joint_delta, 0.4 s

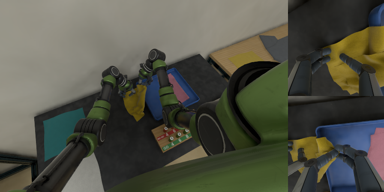R joints 14 20 85 42 -110 89, 575 -272 61, 0 0 -100, 0 -100 0, 0, tips 0 -2 140, 12 6 144, -12 5 143. L joints -29 38 49 39 -86 89, 574 -132 15, 0 1 -100, -47 -89 -1, 21, tips 0 17 141, 12 -20 144, -12 -21 144. Torso joints 691. Base. Camera 95 -31 820, 45 -22 -86, -43 -90 0

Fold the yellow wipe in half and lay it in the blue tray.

R500499501500500500500t500517489i500484492m500486493 L499498502500500501493t500499502i500503501m500503500 B500500500
